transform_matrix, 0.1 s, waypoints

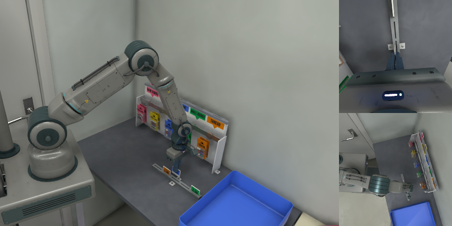R 552 -62 74, 0 0 -100, -96 -30 0, 3. Base. Camera -15 -847 906, 47 73 -50, 86 -50 8
matrix: 0.295 -0.955 0.001 0.552 -0.955 -0.295 0.000 -0.062 0.000 -0.001 -1.000 0.074; gripper: 0.003
base: 0.000 0.000 0.000

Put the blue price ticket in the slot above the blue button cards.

matrix: 0.304 -0.953 0.000 0.566 -0.953 -0.304 0.000 -0.036 0.000 0.000 -1.000 0.124; gripper: 0.000
